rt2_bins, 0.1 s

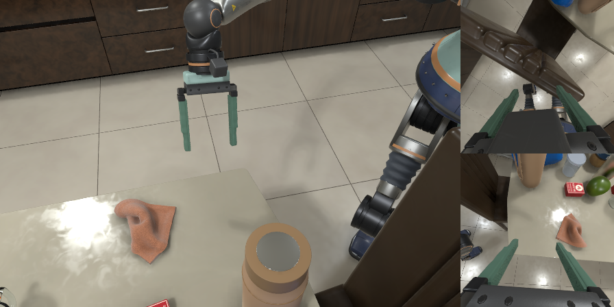R 515 -469 899, 38 28 -88, 72 -68 10, 80. L 411 21 1045, 0 0 -100, 0 -100 0, 80. Camera 926 -142 1446, -55 -38 -74, -55 84 -2

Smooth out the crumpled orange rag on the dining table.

0 139 123 126 131 132 105 0 128 128 128 128 128 128 0
